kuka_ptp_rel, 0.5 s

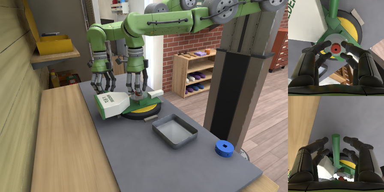R joints 8 37 22 25 162 97 -65, 662 -235 75, 8 18 -98, -90 -42 -15, 37, tips 18 -27 147, 18 27 147, -18 27 147, -18 -27 147. L joints -30 32 35 21 146 107 -150, 567 -85 107, -1 1 -100, -83 -56 0, 24, tips 18 20 146, 18 -20 147, -18 -20 147, -18 20 146. Torso joints 817. Base. Camera 893 444 411, -49 -73 -48, -82 57 -3

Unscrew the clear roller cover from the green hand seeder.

R: PTP_REL {A1 -0.06, A2 1.25, A3 -1.76, A4 -0.69, A5 0.70, A6 -1.55, A7 0.49}
R: GRIP(38.0)
L: PTP_REL {A1 -0.06, A2 0.51, A3 -1.19, A4 -0.14, A5 0.50, A6 -1.36, A7 -0.28}
L: GRIP(23.8)
